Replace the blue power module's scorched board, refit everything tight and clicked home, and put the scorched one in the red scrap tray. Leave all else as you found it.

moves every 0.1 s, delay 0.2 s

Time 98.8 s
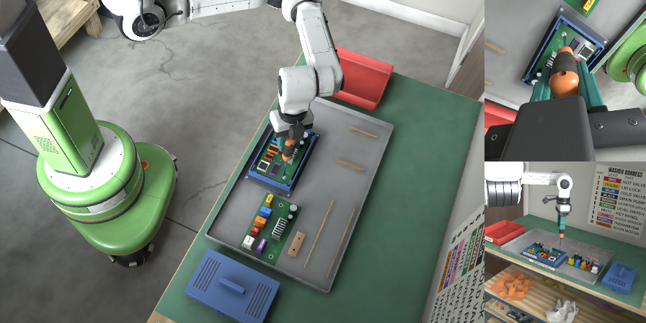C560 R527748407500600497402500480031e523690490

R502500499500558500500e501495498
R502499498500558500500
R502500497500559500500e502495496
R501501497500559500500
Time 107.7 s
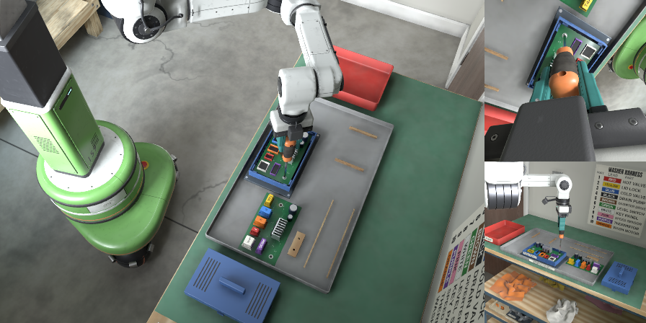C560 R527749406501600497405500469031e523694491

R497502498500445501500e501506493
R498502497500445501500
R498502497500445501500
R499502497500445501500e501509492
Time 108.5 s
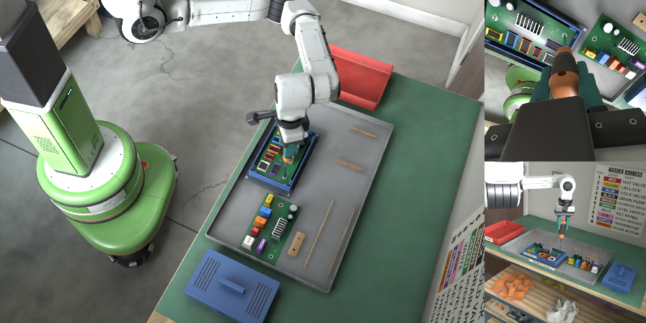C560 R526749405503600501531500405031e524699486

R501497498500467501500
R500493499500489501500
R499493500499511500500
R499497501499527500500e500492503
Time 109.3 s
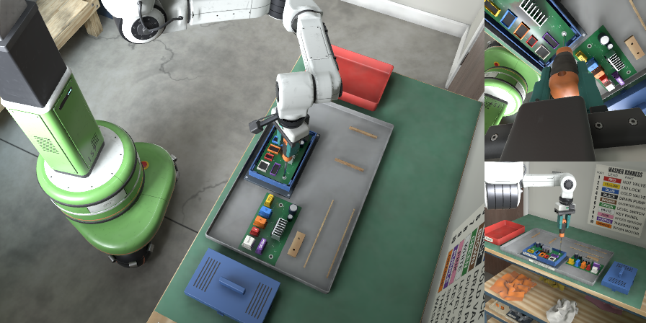C560 R526747404502600501542500409031e525695486

R500499503500559500500
R501500503500558500500e498496507
R501500502500558500500
R501500502500558500500e499494505
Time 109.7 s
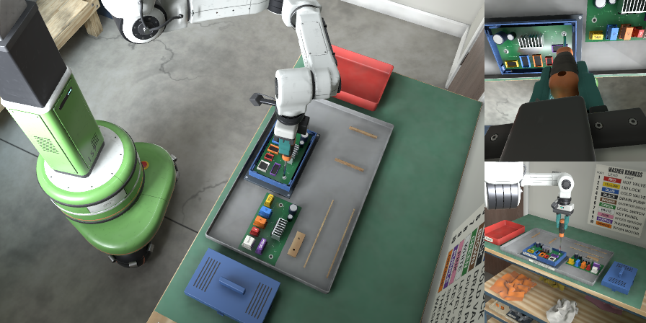C560 R526747406502600499459500409031e524693488

R502500502500558500500
R503499502500559499500e500493502
R503499501500559499500
R502499500500558500500
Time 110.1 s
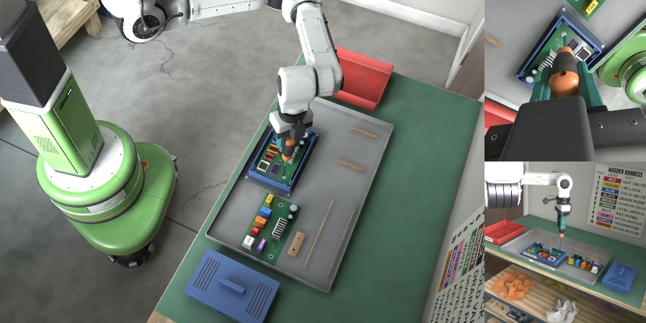C560 R527747406500600497405500470031e523691490

R502499499500558500500e501496497
R503500499500559500500
R503499499500559500500e502494496
R502500498500559500500
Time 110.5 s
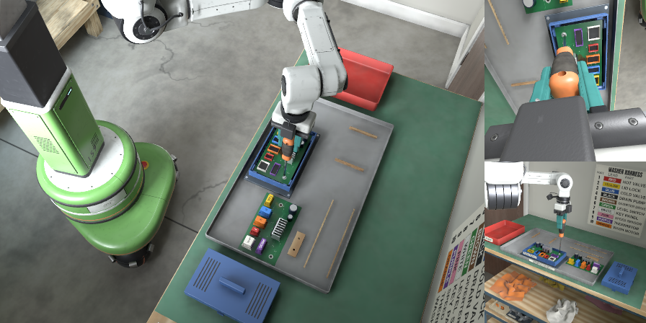C560 R528747406499600498414500552031e524689490

R501499497500558500500e502497496
R501499497500558500500
R500500497500559500500e502496495
R499500497500557500500
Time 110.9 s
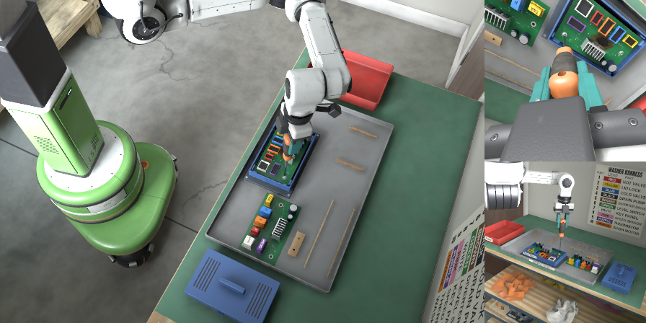C560 R529747406497600500483500598031e525688488

R499499497499549500500
R499499498500538500500e501497498
R500500499500522500500
R500502500
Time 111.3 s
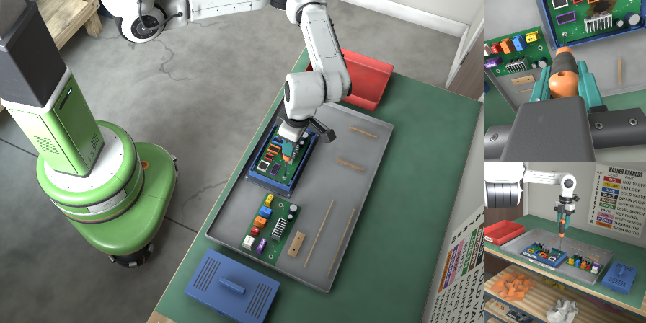C560 R529747404498600501555500583031e525687486

R499505501
R499505500
R500504500
hold
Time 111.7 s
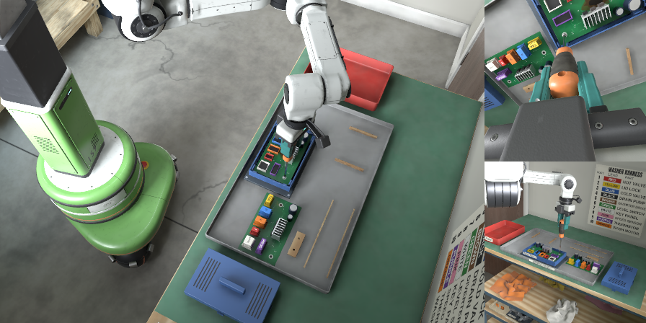C560 R529749404498600502566500576031e525687486

hold
hold
R500502501500476500500
R501502503500452500500
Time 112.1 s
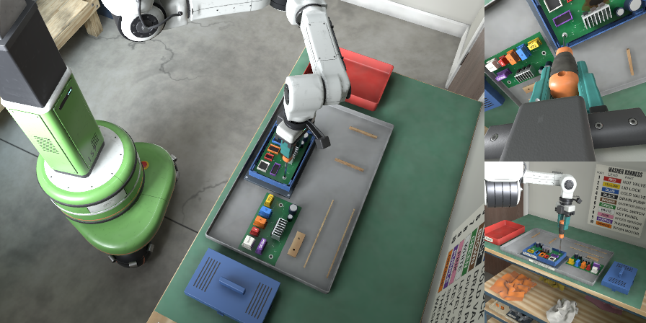C560 R529749404498600502565500576031e525687485

R500502503500443500500e497507508
R500502503500444500500
R499502503501445500500e498504505
R499502503500445500500
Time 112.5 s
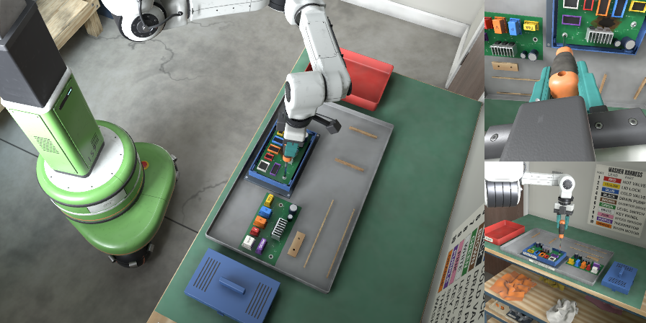C560 R529749405497600500508500600031e525690487

R498502503500445500500e497505506
R498502502501445500500
R497502501501445501500
R497502501501446501500e499506502
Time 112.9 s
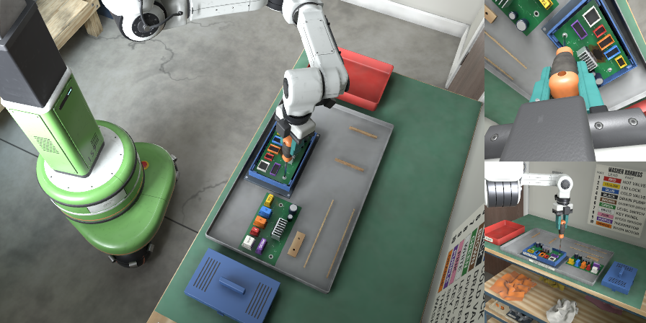C560 R528749406498600497435501576031e523692490

R497502501500446500500
R497502501500445501500
R497502500500445501500e499507499
R497502499500445501500
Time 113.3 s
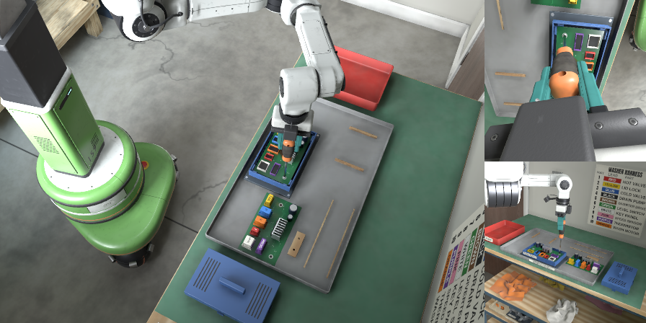C560 R527749406500600497400501508031e523694491

R496502499500445501500
R497502498500446501500e500509496
R498502498500446501500
R498502497500445501500
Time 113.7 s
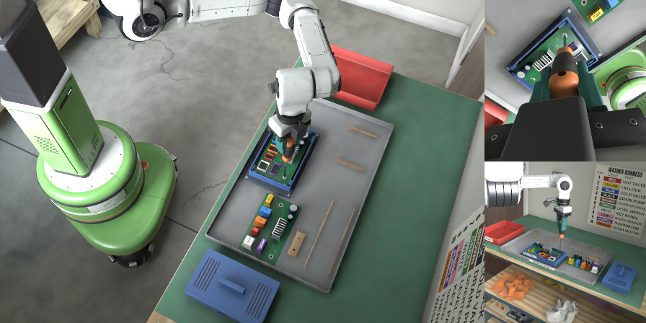C560 R527749406503600497424500435031e523697490

R499502497500445501500e501508492
R499502497500445501500
R500502498499445501500e502496495
R500502498499446501500e502494497
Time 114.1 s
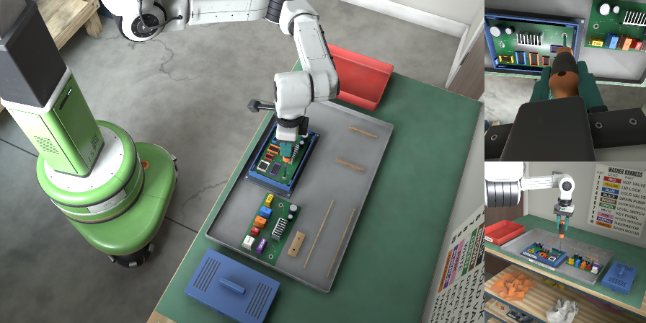C560 R526749405503600500492501400031e523700487

R501502498500446501500
R501501497500449500500
R500497499500467500500e501500497
R500493500499489500500e502487502
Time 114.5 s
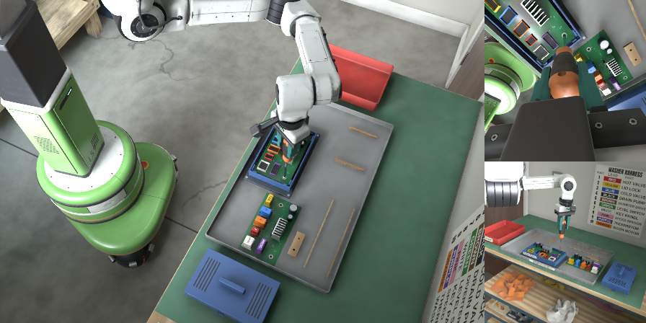C560 R527749404502600502564500423031e524699485

R499493500499511501500e503479502
R499497501500527500500e502484502
R498500502500542500500
R498500502500552500500e499494505
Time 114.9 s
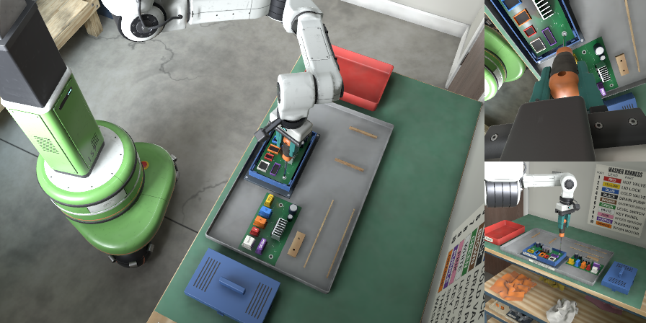C560 R527747404502600502569500428031e525696485

R499499502500557500500
R499499503500558500500e499491505
R499500503500558500500
R500499503500558500500
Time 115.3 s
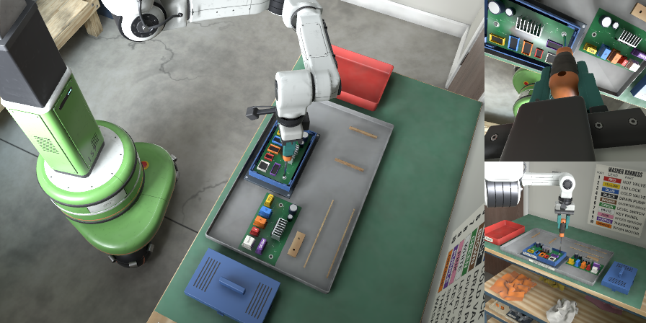C560 R526747405503600500501500400031e524693487

R502499503500559500500e499493504
R502499503500559500500
R502499502500558500500
R502500501500558500500e499496503
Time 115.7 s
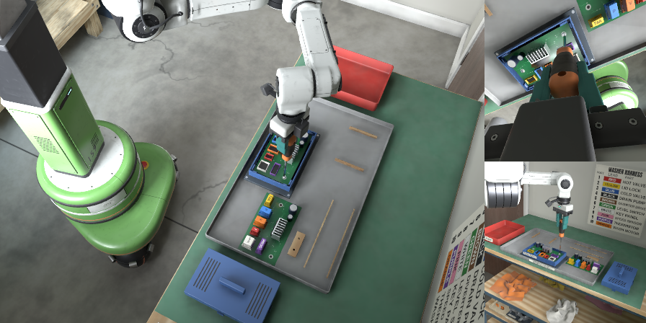C560 R526747406502600498425500433031e524690490

R503500501500558500500
R503500500500559499500
R502500500500559500500e501497500
R502499499500559500500
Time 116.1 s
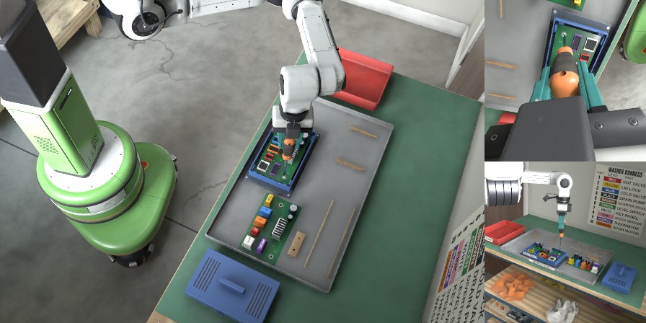C560 R528747407499600497401500512031e523688491

R502499498500558500500e502495497
R502499497500558500500
R502499498500558500500e502496496
R501500498499559500500
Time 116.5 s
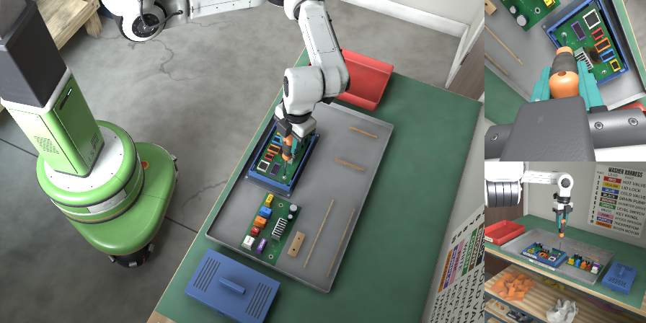C560 R529747406498600499443500582031e524687489

R500500497499559500500e502495495
R499499497500557500500
R499499498500549500500
R500499498500538500500e501498497
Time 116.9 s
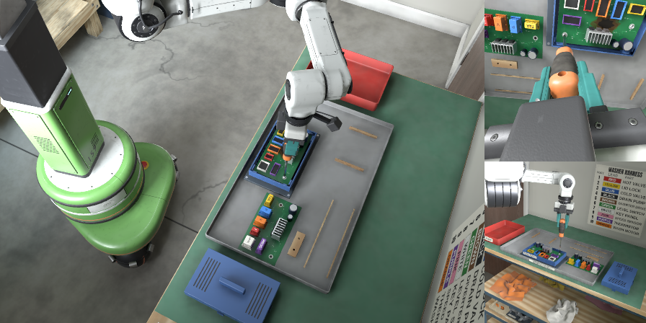C560 R529747405497600501525500597031e525686487

R500501499500521500500
R500502499500508500500
R500505500
R500505500
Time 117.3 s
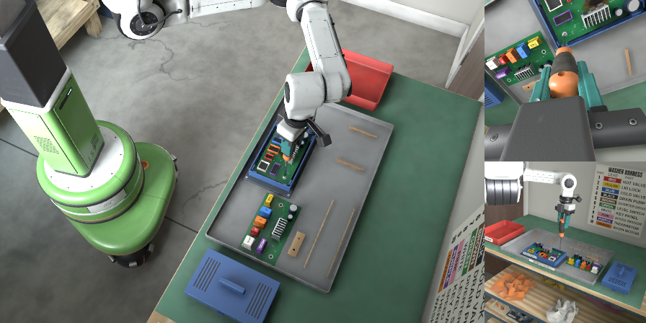C560 R529748404498600502565500576031e525685486

hold
R499502500
hold
hold
hold
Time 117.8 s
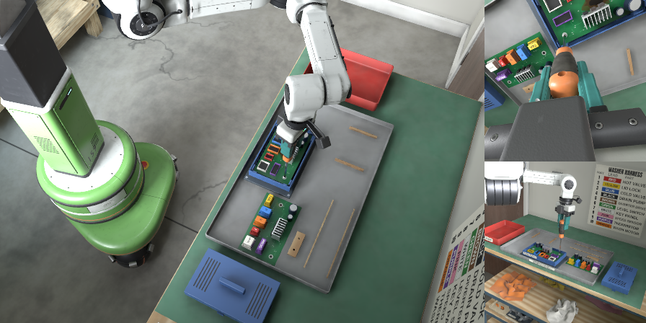C560 R529749404498600502566500575031e525686485

R500502501500476500500
R501502503500453500500
R501502503500445500500e497507508
R500502503500447500500
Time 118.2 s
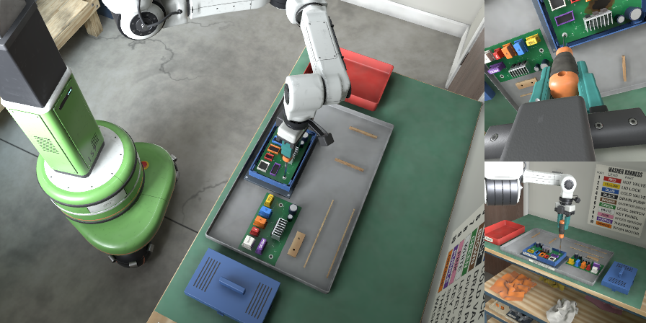C560 R529749404498600502547500588031e525686486

R499502503500448500500e498502504
R498502503500448500500
R498502503500447500500
R497502502501447500500
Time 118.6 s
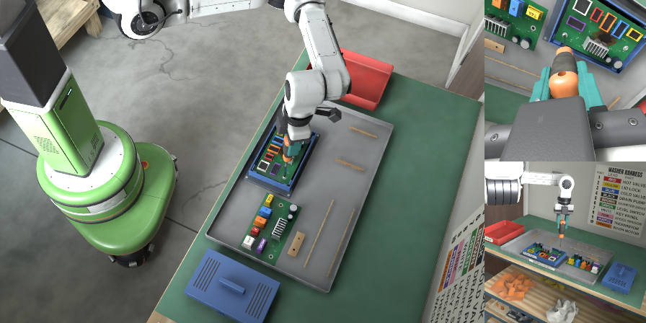C560 R529749406497600499474500596031e524688488

R497502502501448500500e498506503
R497502501500448501500
R497502501500447501500e499504500
R497502500500447501500
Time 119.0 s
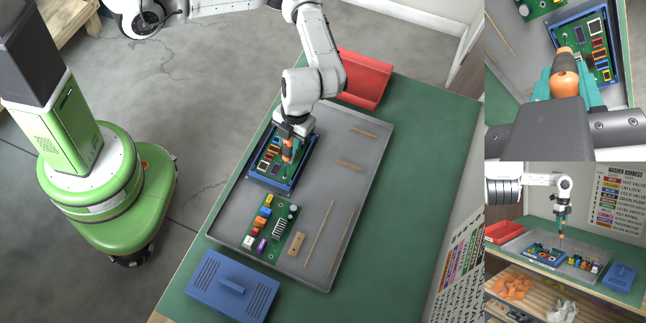C560 R528749406499600497415501552031e523691490

R497502500500448501500
R497502500500448501500
R497502499500448501500e500506496
R497502498500448501500
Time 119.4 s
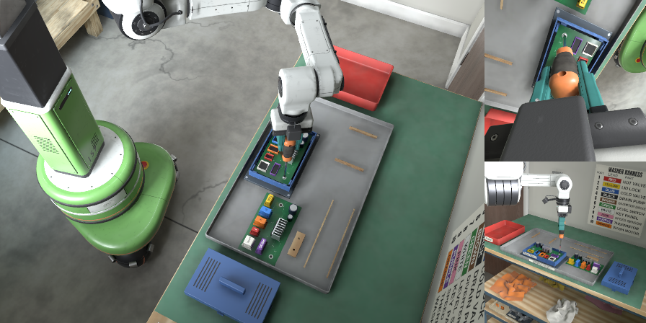C560 R527749406501600497402500480031e523693491

R497502498500448501500
R498502498500447501500
R498502497500447501500e500510495
R499502497500448501500
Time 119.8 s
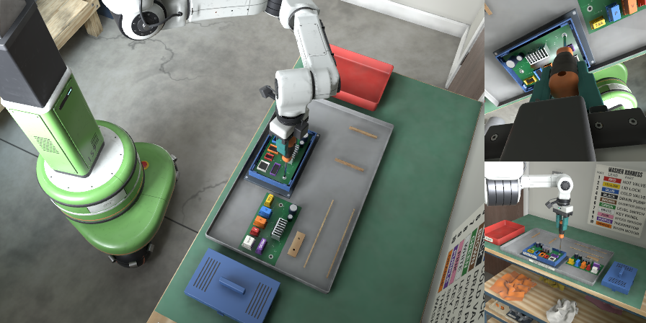C560 R526749406503600498442500418031e523696489

R499502497500448501500
R500502498499447501500e500506494
R500502498499448500500e502495497
R501502498500448500500e502496497
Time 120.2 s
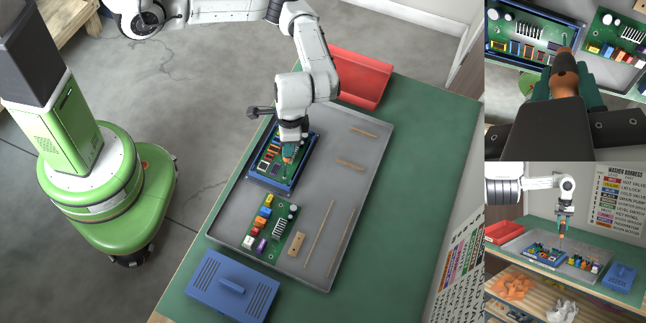C560 R526749405503600501514500401031e523700486

R501502498500448500500
R502502498500451500500e499510497
R501502499499468500500
hold
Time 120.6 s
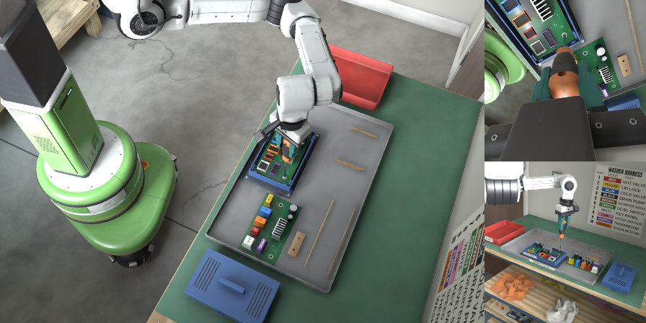C560 R527749404502600503577500436031e523700485

R500502500500497500500
hold
hold
R499497500
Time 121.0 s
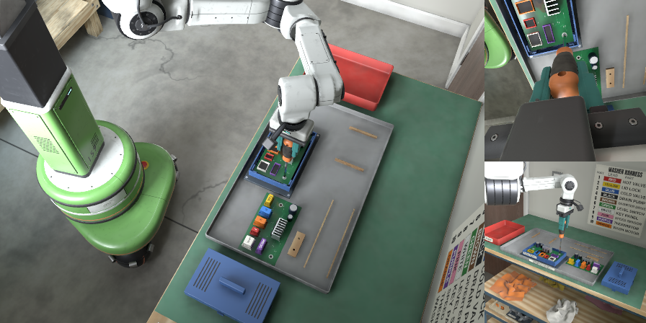C560 R527749404501600503588500453031e523701484

R499491500500501500500e502492501
R500479502500504500500e505474503
R501472504500508500500e505467505
R502479507500519501500e501478508
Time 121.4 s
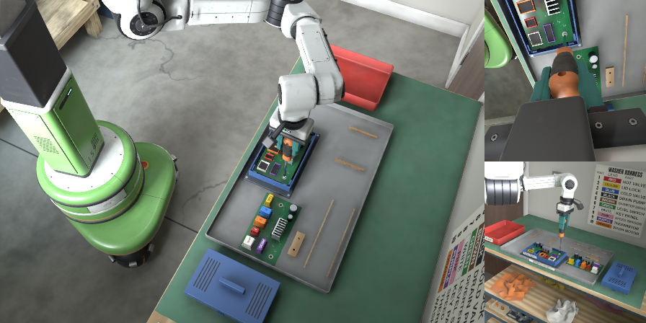C560 R527746404501600503587500452031e524700484

R502490508500530501500e498491510
R503497509500535501500e497495511
R502499510500536501500e497495510
R502500511501536502500e497496511
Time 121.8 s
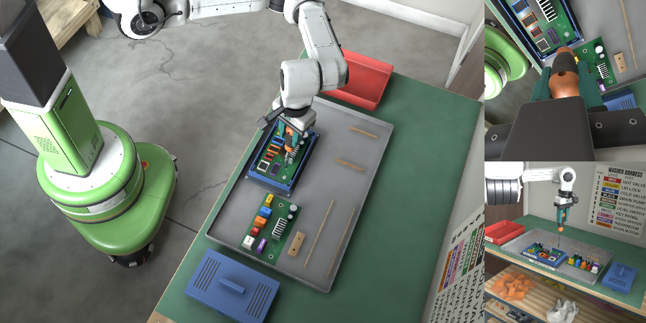C560 R528739407501600502567501426031e524691487

R503500512501536501500e496498512
R503500511500536501500e496496510
R503500511500536501500
R503499511500536501500
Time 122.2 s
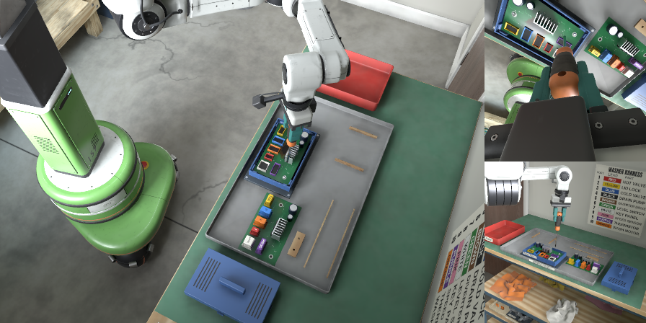C560 R529739411501600502521502402031e523689491

R503499511500536501500
R502499511500537501500
R502500511500537501500e495495511
R502499511500536501500
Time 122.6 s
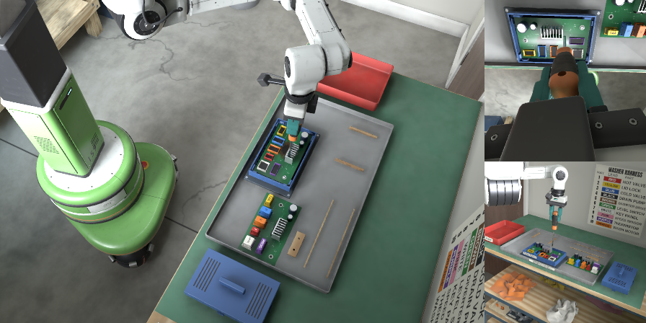C560 R530739416500600502469502405031e521688496

R503499511500536501500
R503500511500536501500
R503500511500536501500
R502499511500536501500
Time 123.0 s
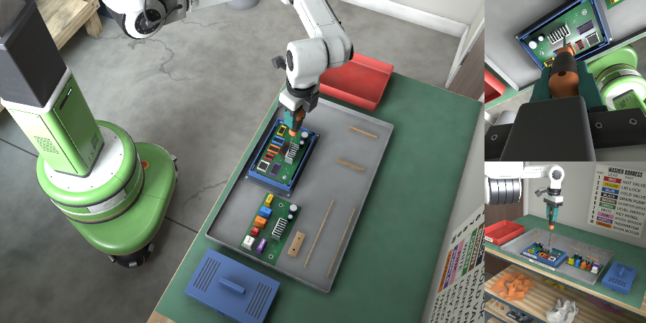C560 R532739421499600502425501434031e519687500

R502499511500536501500
R503499511499537500500e494505509
R503500511499536500500e493510510
R503500511500536501500
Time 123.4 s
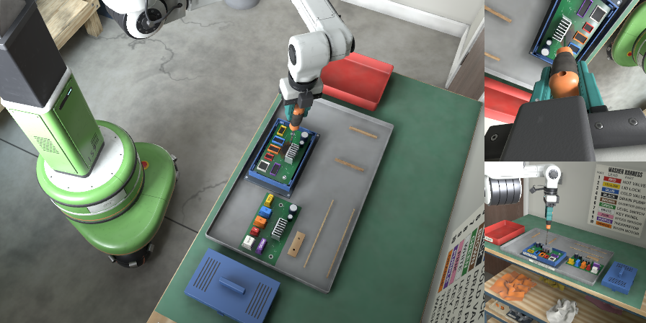C560 R533739425499600502402499481031e517687504

R503499511500536501500
R503500511500536501500
R502500511499536501500
R502499511499537501500e493504510
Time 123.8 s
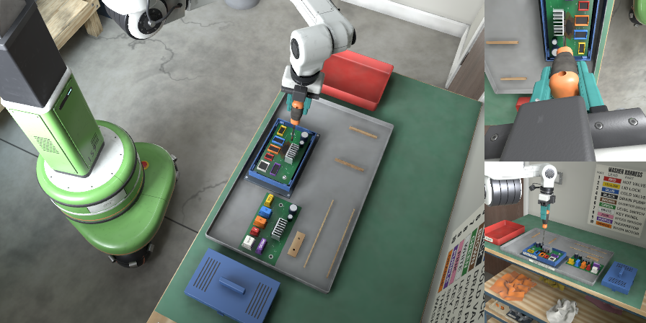C560 R534739430499600502406498533031e514690508

R502499511499537501500
R503499511499536500500
R503499511499536500500
R503500511499536501500
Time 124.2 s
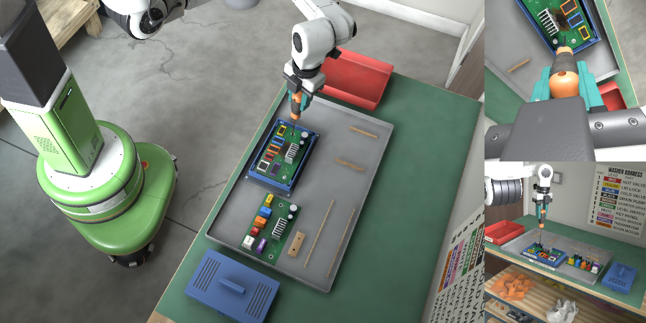C560 R535739435498600501436498576031e512691512

R503500511500536501500
R502500511499536501500
R502500510499536500500
R502503509499533500500
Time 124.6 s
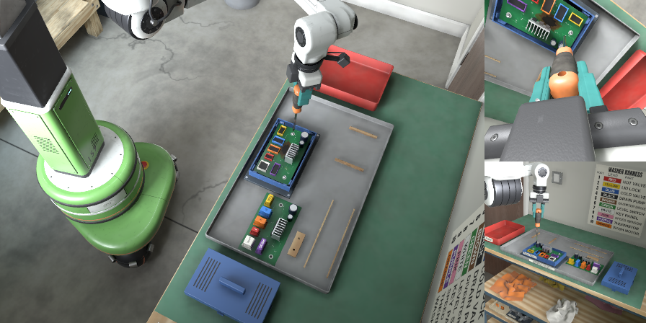C560 R536739439498600501483498598031e509690515

R502508508499528500500
R501516505500516501500e496502505
R500521502500506500500e498504501
R500515500e499504500
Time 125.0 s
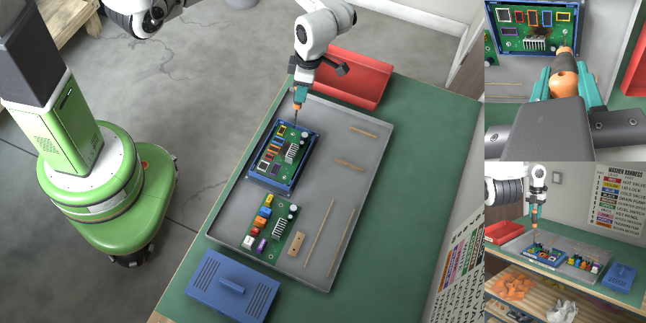C560 R537742443497600501526500596031e506691518

hold
hold
hold
hold
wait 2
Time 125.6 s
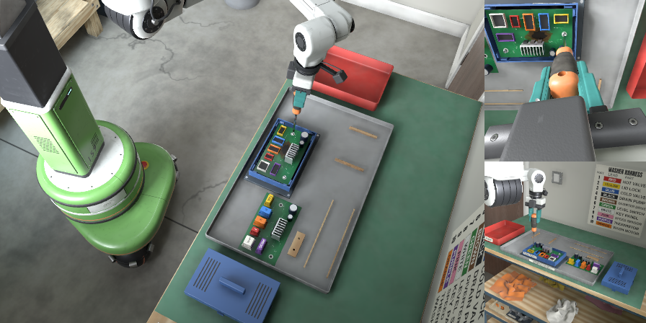C560 R537747443498600501528500596031e506693518

R500499500
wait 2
R500502500
R499505500
R499506500
R500506500500496500500
R500504501500478500500
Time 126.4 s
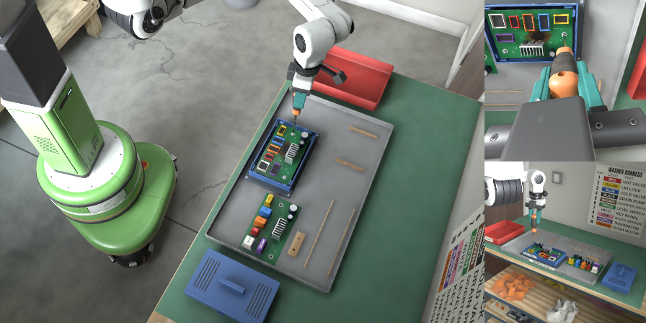C560 R537748443498600501528500596031e506693518

R500502502500459500500
R499502502500448500500e495509503
R499502502500446500500
R498502502500445500500
